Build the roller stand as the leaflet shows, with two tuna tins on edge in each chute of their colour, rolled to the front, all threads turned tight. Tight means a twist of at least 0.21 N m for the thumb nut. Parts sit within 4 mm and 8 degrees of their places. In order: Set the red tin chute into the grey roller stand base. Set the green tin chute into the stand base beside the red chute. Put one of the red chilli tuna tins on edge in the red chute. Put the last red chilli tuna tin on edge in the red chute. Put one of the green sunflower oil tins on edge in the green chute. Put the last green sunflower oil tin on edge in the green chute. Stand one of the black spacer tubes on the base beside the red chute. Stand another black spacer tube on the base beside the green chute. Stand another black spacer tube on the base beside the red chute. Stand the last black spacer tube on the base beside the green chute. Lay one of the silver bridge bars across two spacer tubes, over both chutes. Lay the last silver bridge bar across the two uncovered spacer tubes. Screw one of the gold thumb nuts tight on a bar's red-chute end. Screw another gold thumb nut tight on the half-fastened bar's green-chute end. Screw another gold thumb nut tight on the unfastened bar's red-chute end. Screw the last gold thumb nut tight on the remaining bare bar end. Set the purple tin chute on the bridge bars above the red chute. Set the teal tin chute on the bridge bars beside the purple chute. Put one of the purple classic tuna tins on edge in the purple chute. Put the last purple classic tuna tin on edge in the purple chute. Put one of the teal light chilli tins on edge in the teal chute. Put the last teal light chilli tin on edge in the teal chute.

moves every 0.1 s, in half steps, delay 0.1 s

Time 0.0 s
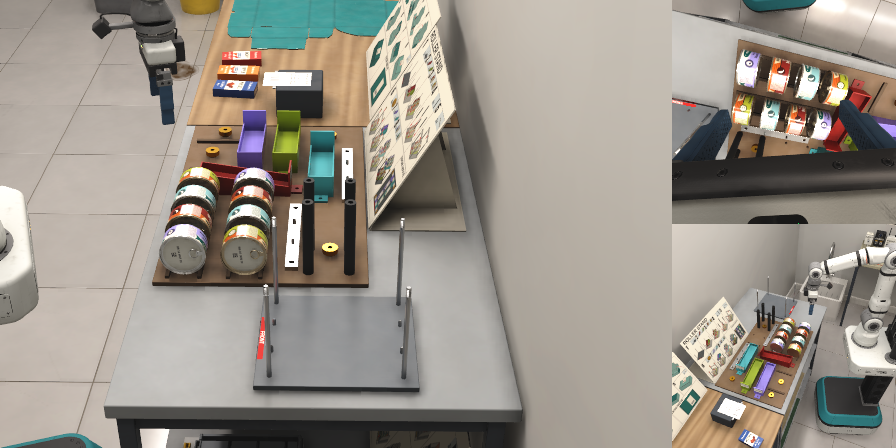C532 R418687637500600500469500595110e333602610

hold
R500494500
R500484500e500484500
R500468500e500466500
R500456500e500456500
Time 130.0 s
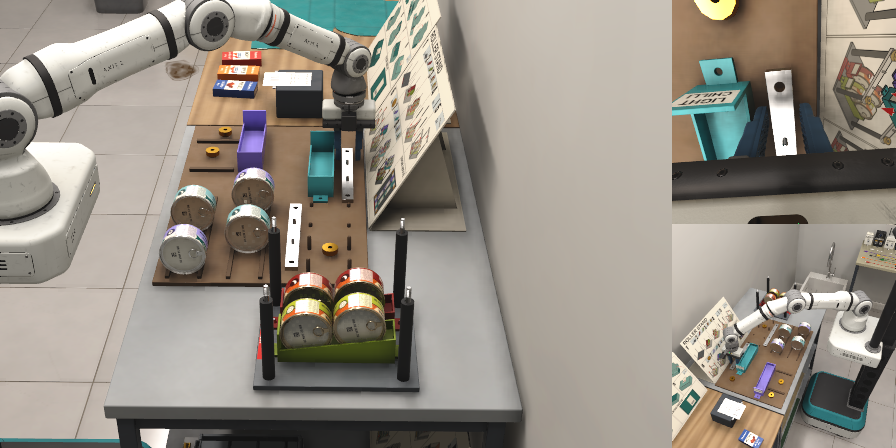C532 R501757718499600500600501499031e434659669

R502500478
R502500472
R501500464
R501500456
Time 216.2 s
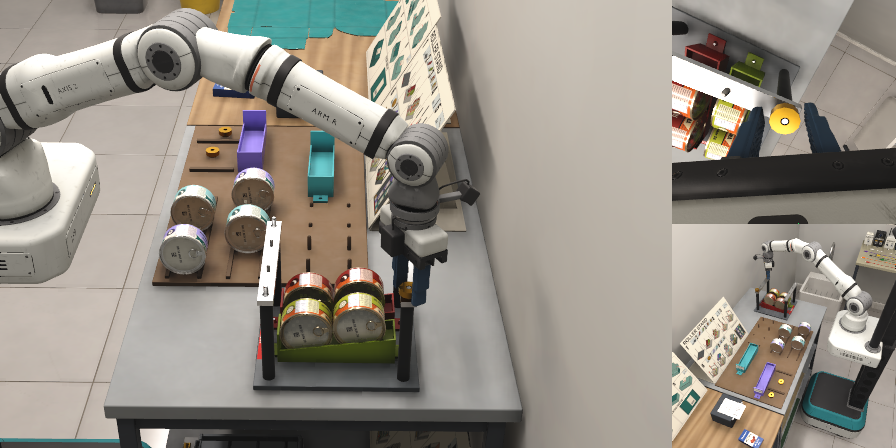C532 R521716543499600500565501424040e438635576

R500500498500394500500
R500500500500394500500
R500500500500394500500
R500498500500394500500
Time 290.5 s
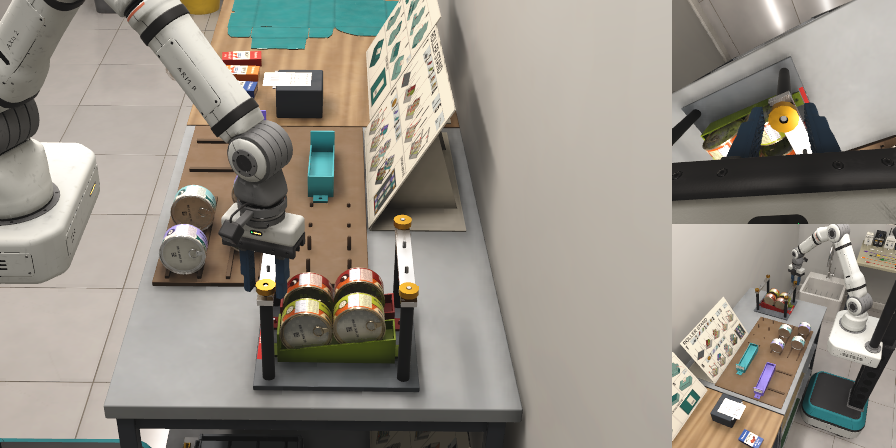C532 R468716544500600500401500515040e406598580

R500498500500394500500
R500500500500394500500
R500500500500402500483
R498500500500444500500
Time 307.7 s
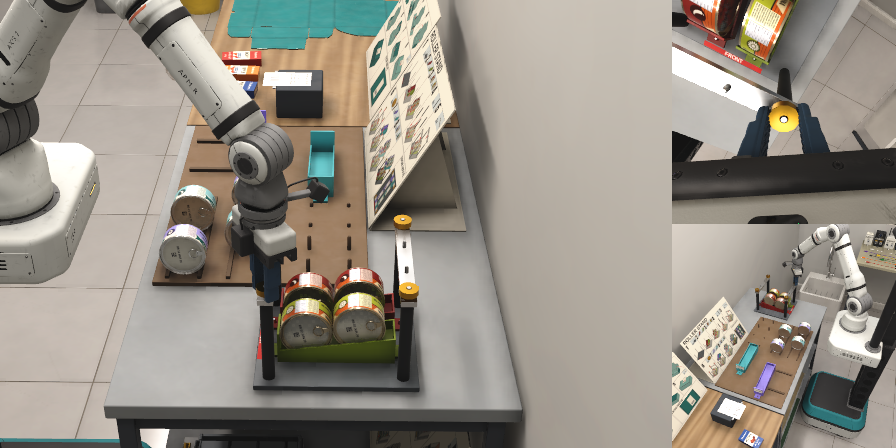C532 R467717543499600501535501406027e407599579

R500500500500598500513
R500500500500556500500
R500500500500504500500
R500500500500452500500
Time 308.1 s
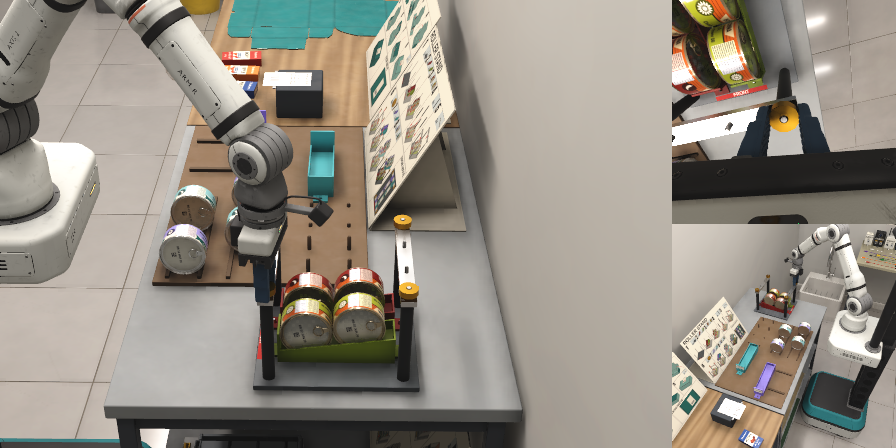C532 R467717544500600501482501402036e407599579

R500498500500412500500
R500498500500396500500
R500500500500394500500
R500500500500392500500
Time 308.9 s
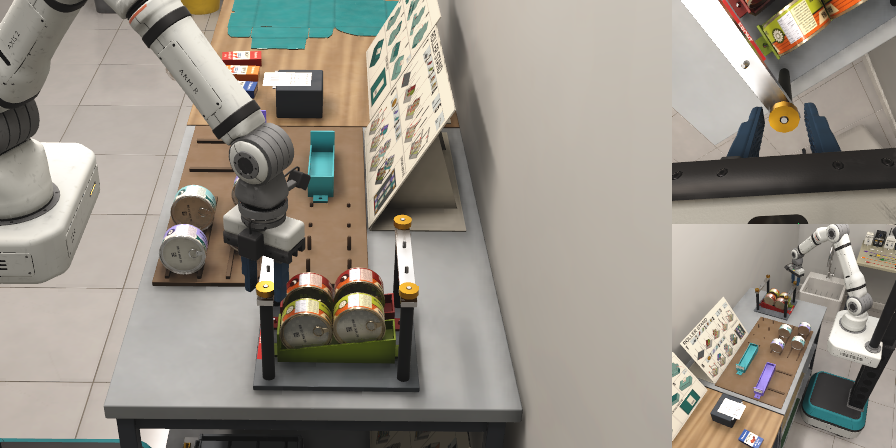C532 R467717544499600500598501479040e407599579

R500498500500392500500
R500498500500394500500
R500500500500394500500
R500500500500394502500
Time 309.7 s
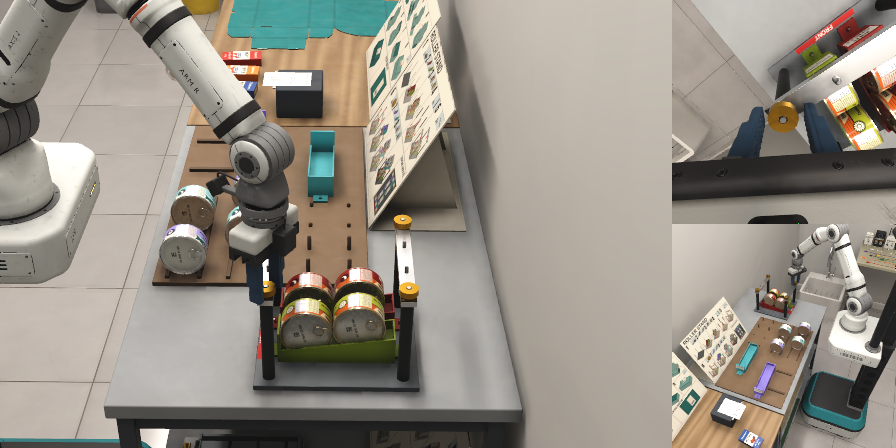C532 R468717544499600500551501586031e407599580

R500498500500588500500
R500498500500604500500
R500498500500602500493
R498500500500578500504
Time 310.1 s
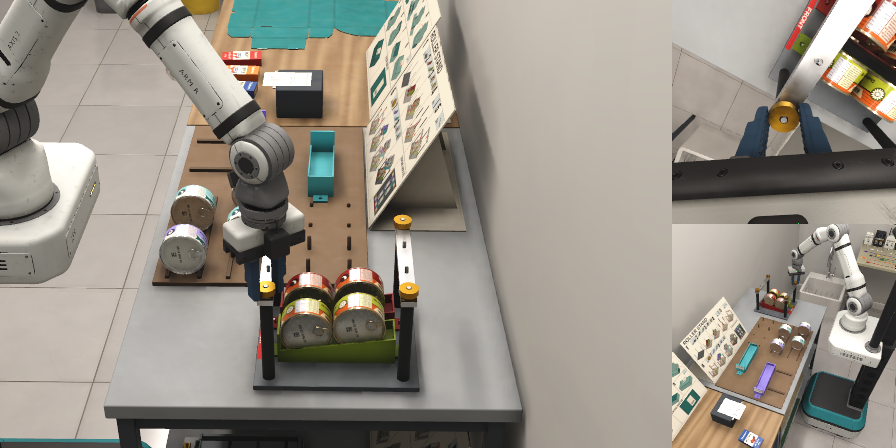C532 R468717543499600500592501539029e407599579

R498500500500552500505
R500500500500540500500
R500500500500484500500
hold
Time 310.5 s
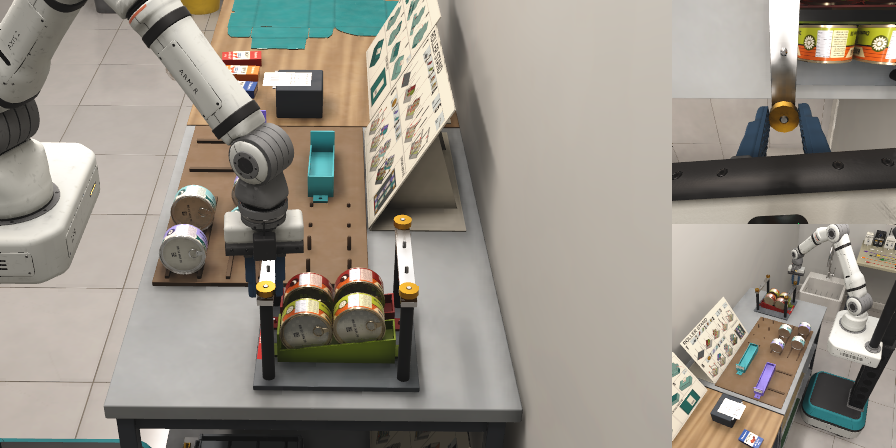C532 R468717543499600500600501506029e407599579

hold
hold
hold
R500500500500504500492
R500500500500508500500
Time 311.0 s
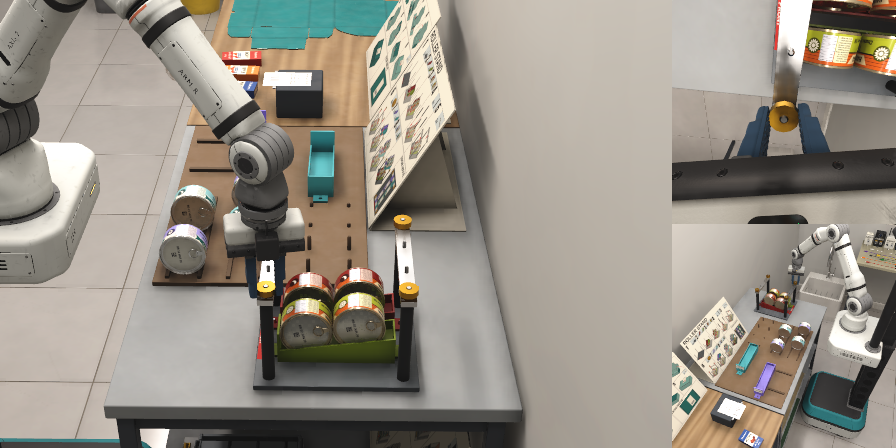C532 R468717543499600500598501518027e407599579

R500500500500514500500
R500500500500516500500
R500500500500516500500
R500500500500514500500
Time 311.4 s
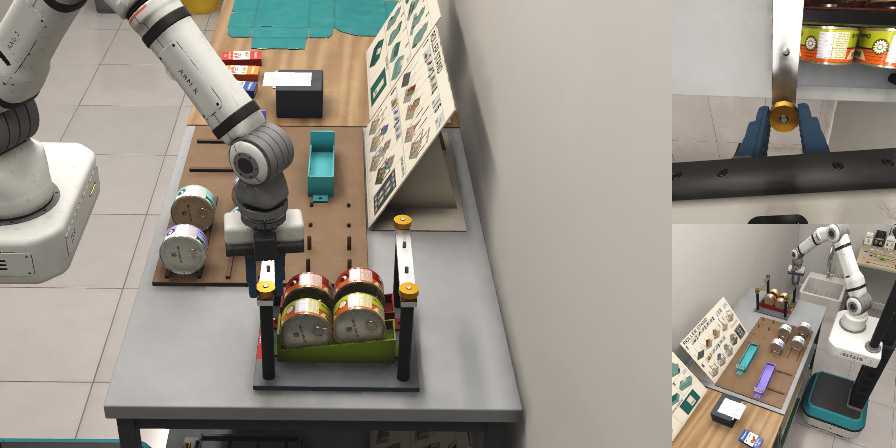C532 R468717543499600500600501509027e407599579

R500500500500510500500
hold
hold
R500500500500504500513
hold
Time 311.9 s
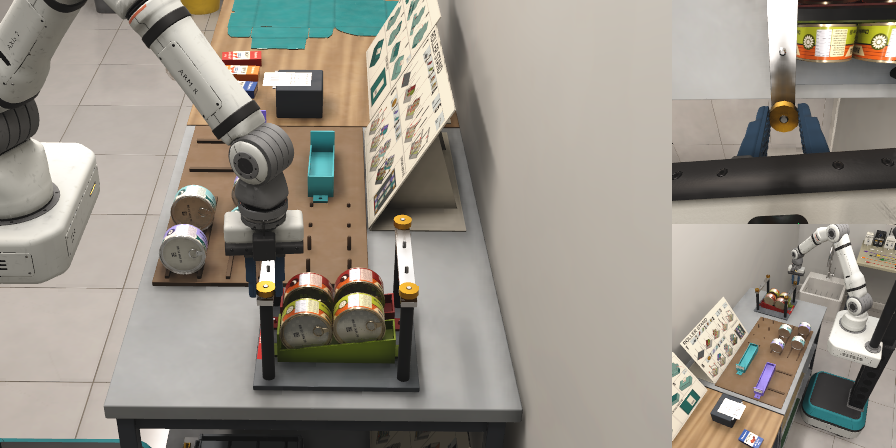C532 R468717543499600500600501507027e407599579

hold
hold
hold
hold
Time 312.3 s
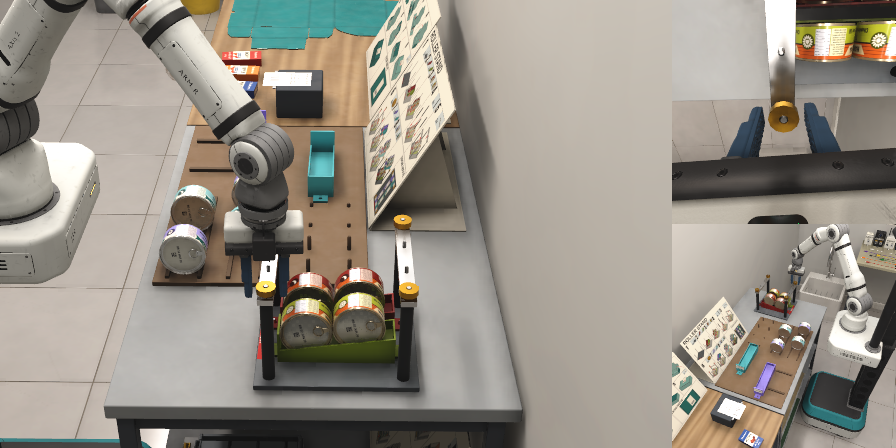C532 R468717543499600500600501505040e407599579

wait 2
R498480504
R499464510
R496468534
R494484561500500500538
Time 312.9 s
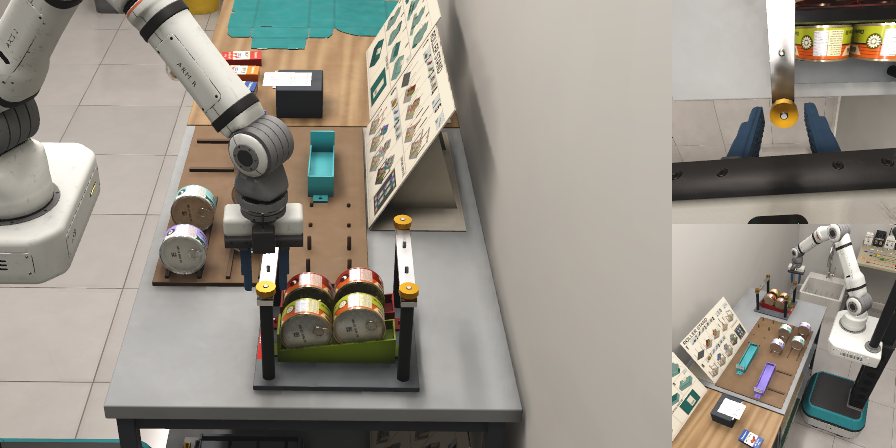C532 R467712545500600500600500505040e404596582

R492490587
R491488601500502500500
R488488609
R488488609
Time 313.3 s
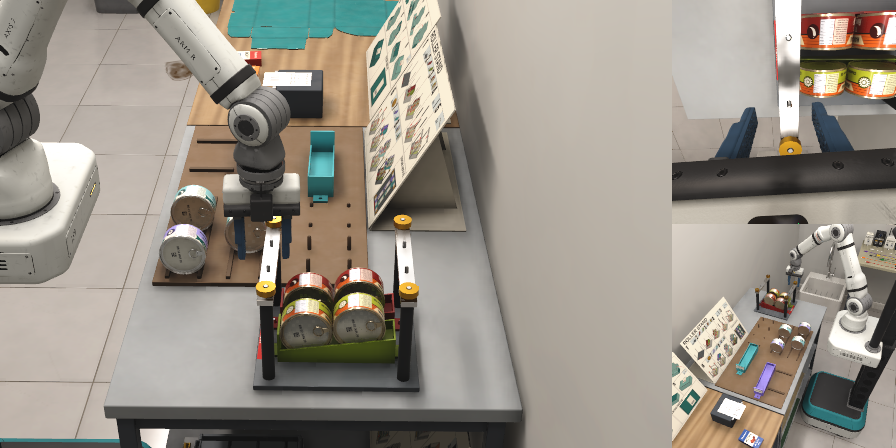C532 R465710565499600500600501504064e400591593

R490488609
R490488609
R490490609
R490492609
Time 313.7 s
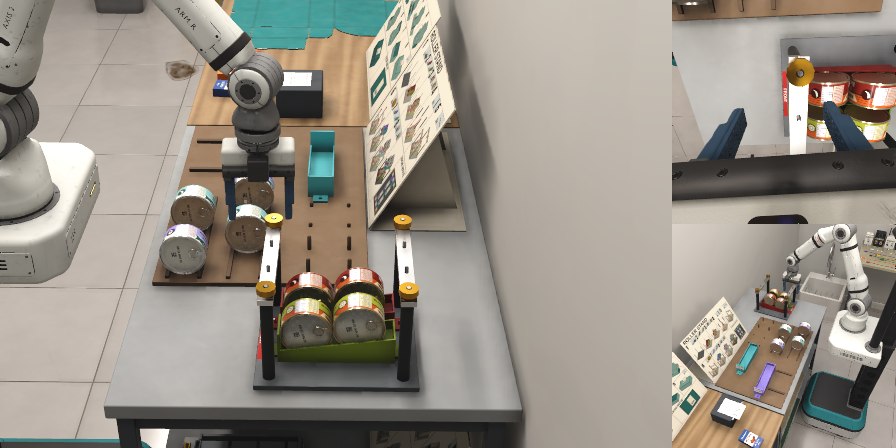C532 R463707588499600500600501504078e395587603

R490496609
R490500611502502500500
R490504611
R490508609
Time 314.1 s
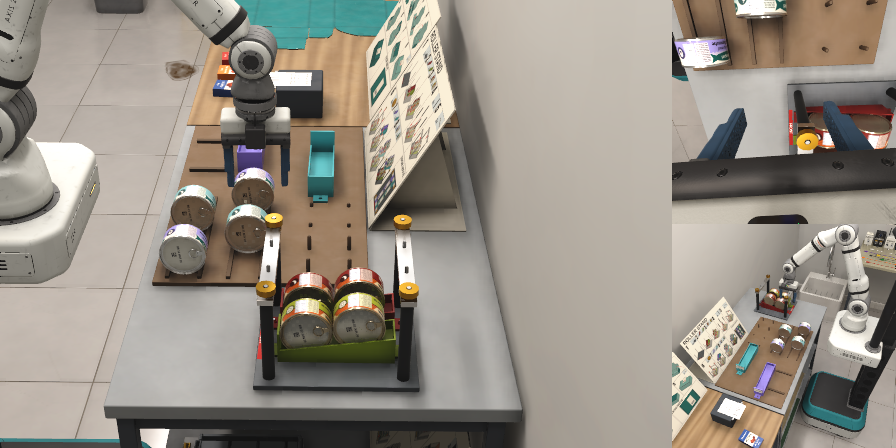C532 R460707612499600500600501503078e392585612

R490510609
R490514609
R490520609
R492522609
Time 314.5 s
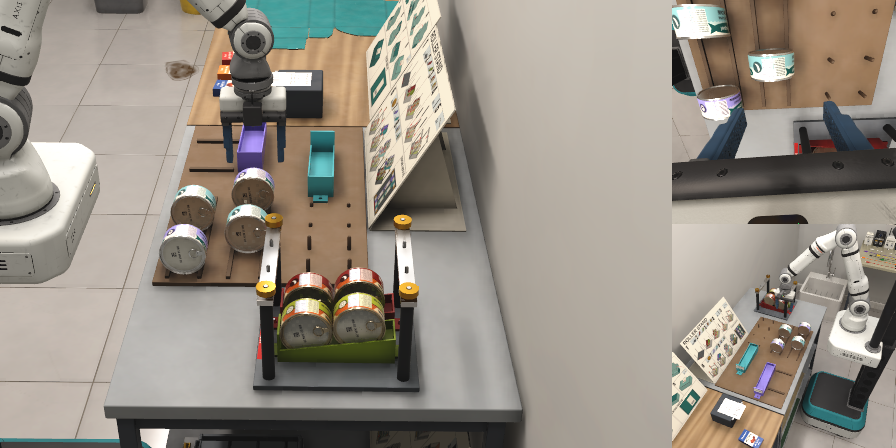C532 R457709636499600500600501503078e394587621

R492526607502502500500
R490530607
R489534605
R491538605
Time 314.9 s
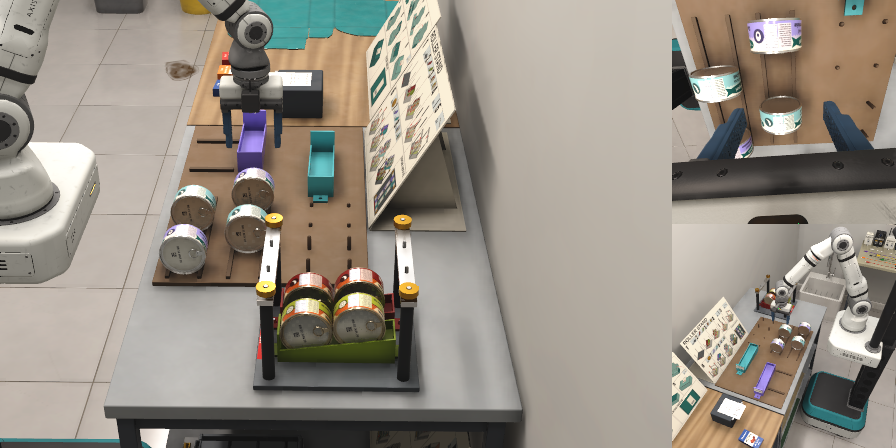C532 R455715659499600500600501502078e398591633

R491540603
R491542601
R491542601
R491542601
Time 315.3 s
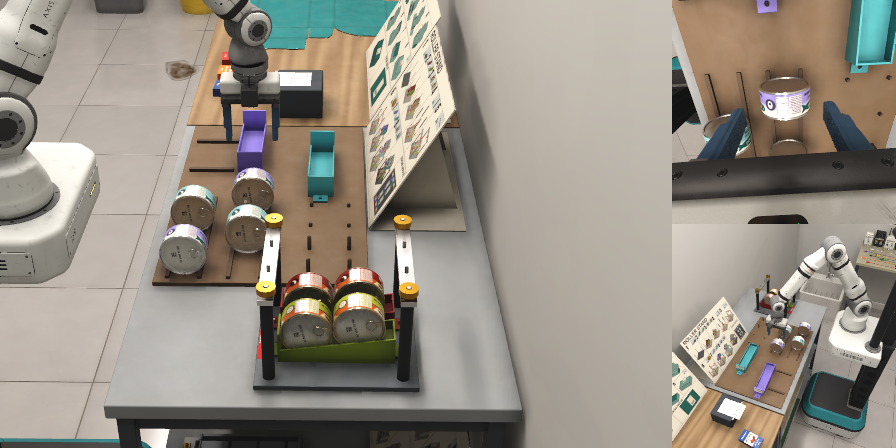C532 R452724681499600500600501502078e403598647

R489542601500502500500
R489542601
R491542599
R491540593
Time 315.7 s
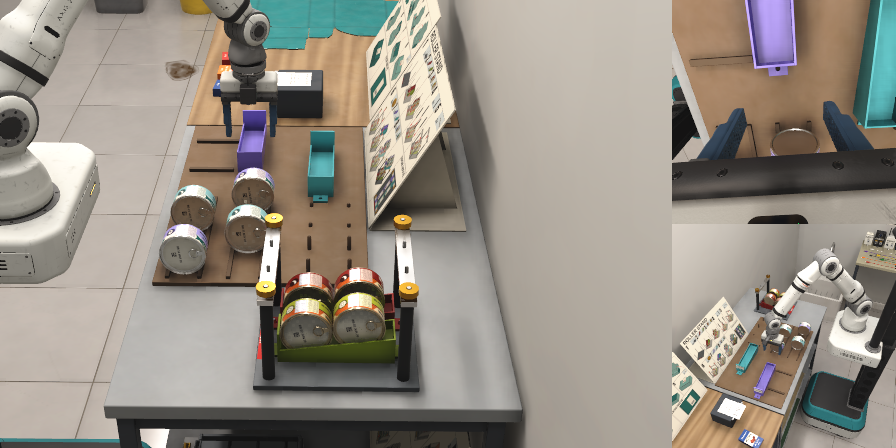C532 R450733703499600499600501501078e405608661

R491532575
R496520552
R498508526
hold
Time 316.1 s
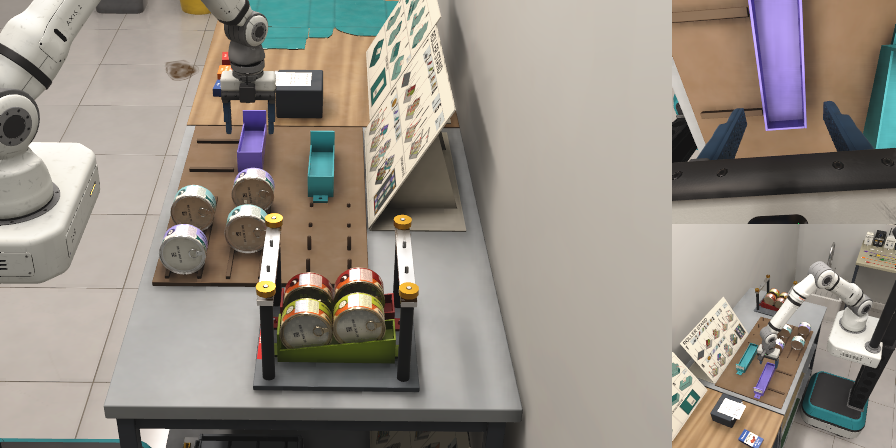C532 R448739717499600499600501501078e406615669

hold
R500500498
hold
hold
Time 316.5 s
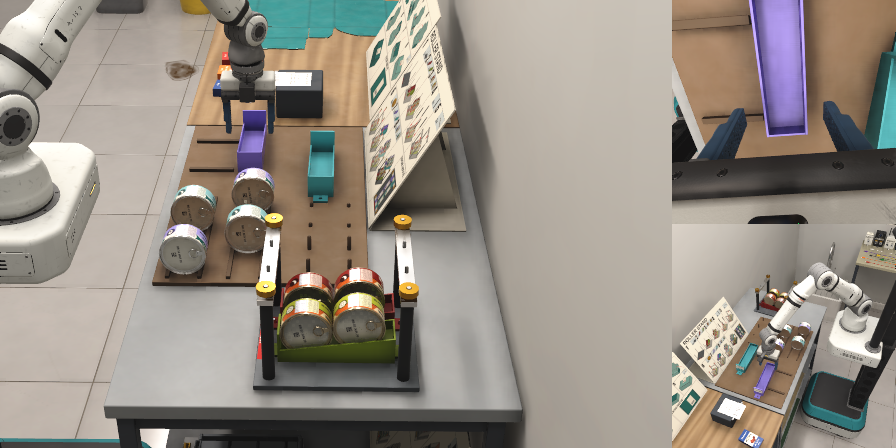C532 R448739718499600500600501501078e406615669

R501512516
R500528534
R499542544
R499548542
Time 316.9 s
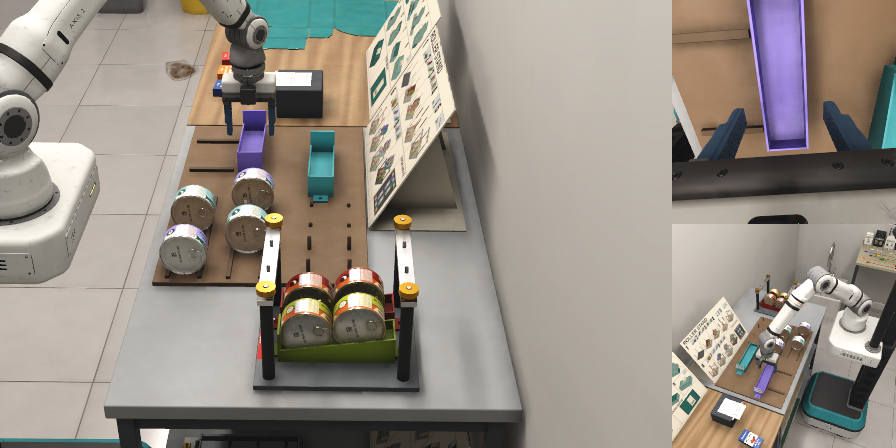C532 R448745724499600499600501501078e407620674

R498548528502500500500
R499542512
R500530502
R500518498
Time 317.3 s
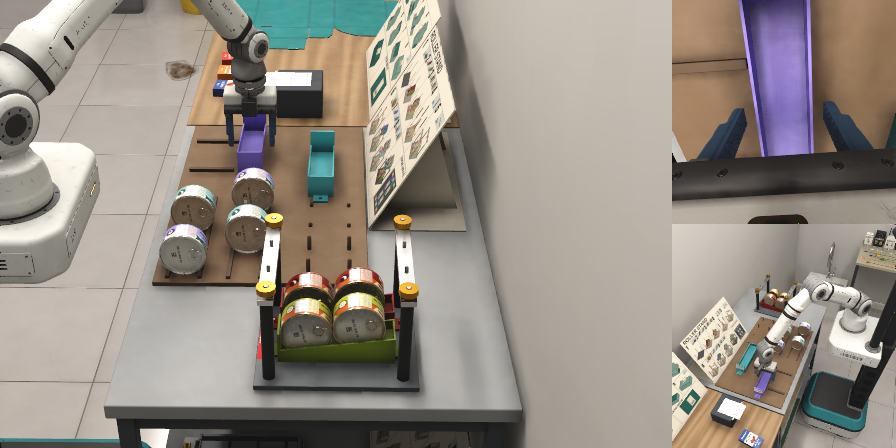C532 R448754727499600500600501501078e409628678

hold
hold
R500500500500500500470
hold
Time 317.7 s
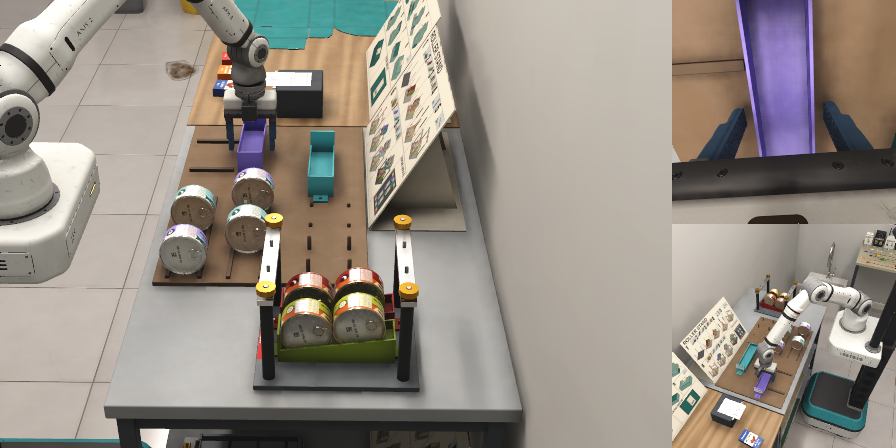C532 R448755727499600500600501501075e409628678

hold
hold
hold
hold
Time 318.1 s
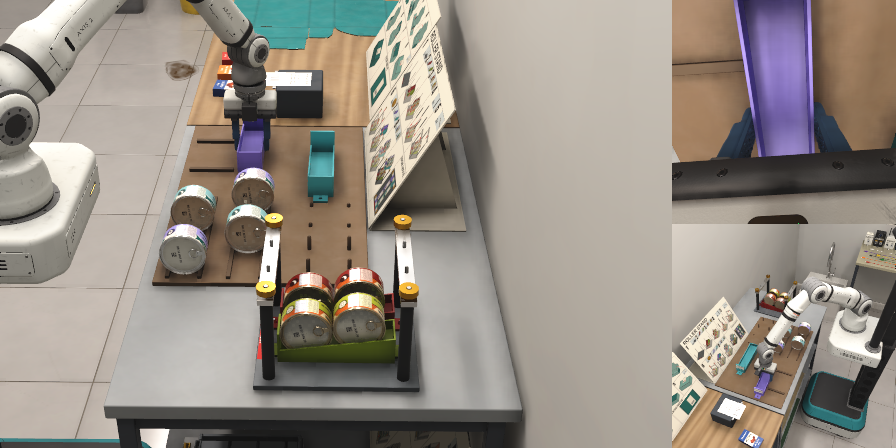C532 R448755727499600500600501501053e409628678

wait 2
R500474498
R502444494
R508418477500494500500
R515412457500486500500
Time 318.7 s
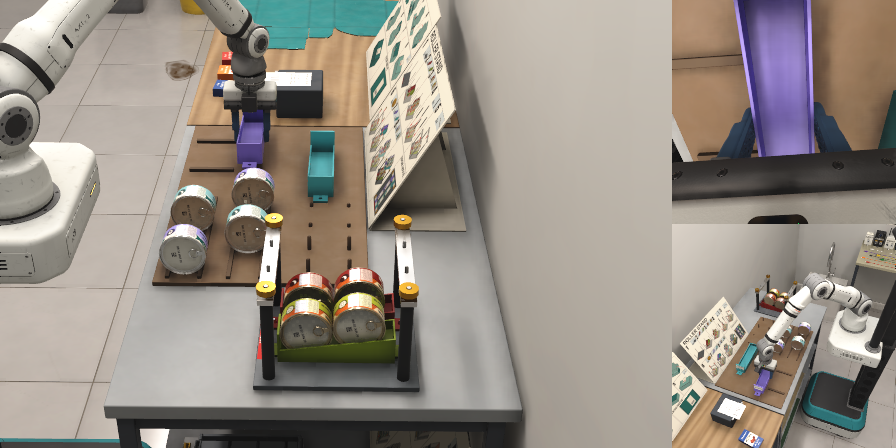C532 R449744725499600500600501503053e407621674

R521424430500480500500
R526442412500476500500
R529452404498472500500
R531456404498470500500
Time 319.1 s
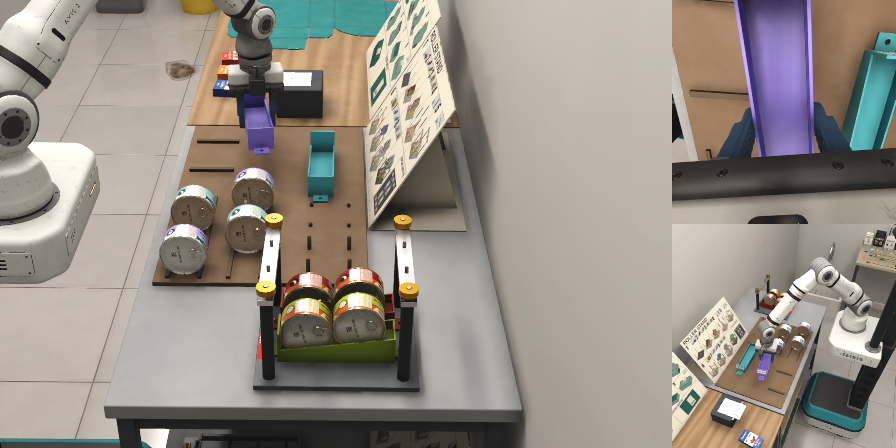C532 R454731708499600501598501521053e406609661

R529458402500472500500
R529458402500472500500
R531458402498472500500
R531458402498472500500
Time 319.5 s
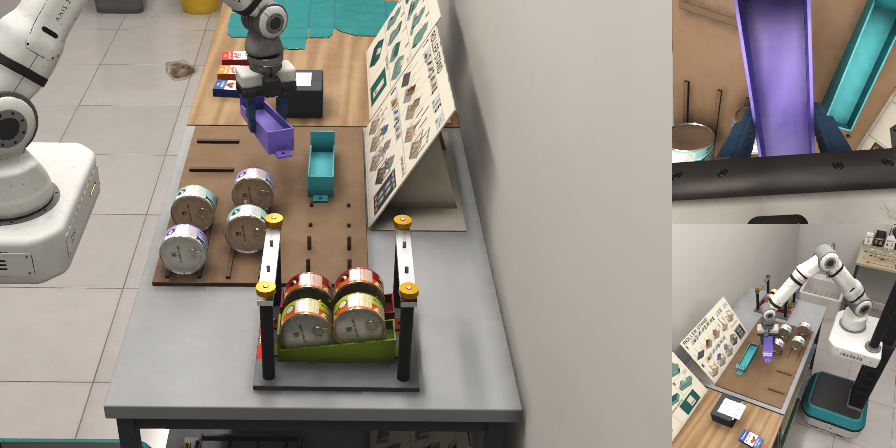C532 R461722686499600501591500541053e406600647

R531460400500470500500
R531462400500470498500
R531464400498470498500
R531466400498470500500
